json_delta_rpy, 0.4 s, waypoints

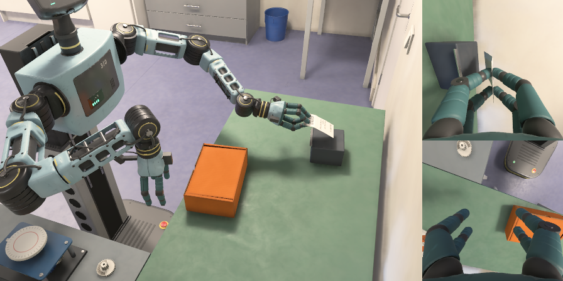R 442 -251 1031, 0 0 -100, -35 94 0, 76, tips 18 -46 131, 19 46 131, -19 46 131, -19 -46 131. L 748 256 951, 98 12 -17, 17 2 98, 0, tips 19 5 131, 19 -6 131, -19 -4 131, -19 7 130. Base. Camera 868 -804 1770, -32 69 -65, 93 37 -7

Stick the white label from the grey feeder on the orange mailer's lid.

{"right": {"position": {"x": -0.1, "y": -0.2, "z": 0.0}, "rotation": {"roll": -0.1, "pitch": 0.0, "yaw": 0.0}, "thumb": {"thumb_x": 0.0, "thumb_y": -0.2, "thumb_z": 0.0}, "index": {"index_x": 0.0, "index_y": -0.9, "index_z": -0.4}, "middle": {"middle_x": 0.0, "middle_y": -0.9, "middle_z": -0.4}, "ring": {"ring_x": 0.0, "ring_y": -0.3, "ring_z": 0.4}}, "left": {"position": {"x": 0.2, "y": 1.5, "z": 0.1}, "thumb": {"thumb_x": 0.0, "thumb_y": -15.1, "thumb_z": -7.9}, "index": {"index_x": 0.0, "index_y": 22.6, "index_z": -13.6}, "middle": {"middle_x": 0.0, "middle_y": 22.9, "middle_z": -14.3}, "ring": {"ring_x": 0.0, "ring_y": -20.9, "ring_z": -12.1}}}
